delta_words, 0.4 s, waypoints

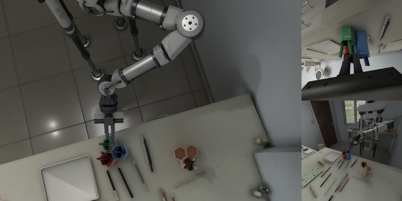R -174 1135 77, -3 63 -77, 99 10 4, 11. Camera 1258, -1 98 19, 100 1 0

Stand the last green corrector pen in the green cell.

R down 23 away 1 tipaway 0 open 15
